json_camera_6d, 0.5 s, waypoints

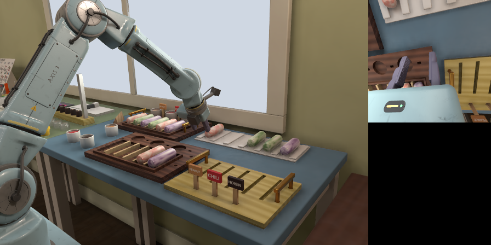R 73 18 1004, 35 69 64, 80 13 -58, 43. Base. Camera 415, -5 -96 -29
{"arm": {"position": [0.073, 0.018, 1.004], "rotation": [0.486, -0.714, 0.504, 0.801, 0.134, -0.583], "gripper": 0.043}, "base": [0.000, 0.000, 0.000]}

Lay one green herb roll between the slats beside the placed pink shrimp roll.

{"arm": {"position": [0.253, 0.003, 1.069], "rotation": [0.448, -0.749, 0.487, 0.814, 0.118, -0.568], "gripper": 0.043}, "base": [0.000, 0.000, 0.000]}
